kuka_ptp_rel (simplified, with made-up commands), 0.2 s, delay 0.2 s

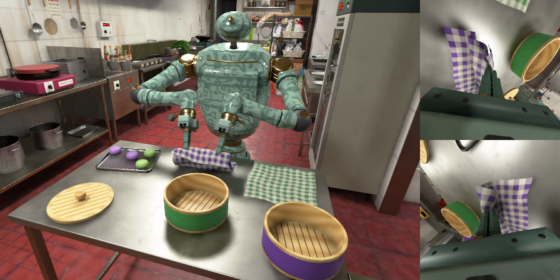R joints 74 38 -78 122 68 -99 20, 513 -102 93, 56 14 -82, -83 2 -56, 2. L joints 66 23 -69 115 68 -112 19, 512 36 92, 54 -15 -83, 83 -2 55, 2. Torso joints 275. Base. Camera 1389 233 554, -88 -24 -42, -26 96 1

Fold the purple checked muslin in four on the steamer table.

R: PTP_REL {A1 -0.02, A2 -0.03, A3 0.00, A4 -0.17, A5 -0.05, A6 0.15, A7 -0.15}
R: GRIP(5.4)
L: PTP_REL {A1 -0.12, A2 0.08, A3 -0.06, A4 0.12, A5 -0.54, A6 0.38, A7 -0.16}
L: GRIP(0.0)
